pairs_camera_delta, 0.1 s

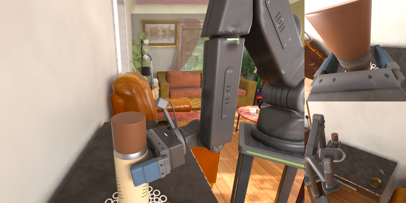R -45 123 308, -92 24 -31, -36 -25 90, 94. Camera 385, -1 -96 -27

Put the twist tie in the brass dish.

position x=+0 y=-14 z=-4 rotation rx=+0.2 ry=+0.1 rz=-0.3
